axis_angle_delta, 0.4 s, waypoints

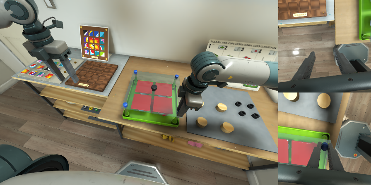R 421 -135 135, 0 0 -100, -100 0 0, 21. L 431 389 257, 0 0 -100, 0 -100 0, 60. Base. Camera 131 14 587, 64 11 -76, 17 -99 0

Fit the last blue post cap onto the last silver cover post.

right position: 0.0 0.0 -0.4; rotation: 0.80 -0.58 0.17 0.1; gripper: 0.9
left position: 0.0 0.0 0.0
base: 0.0 0.0 0.0
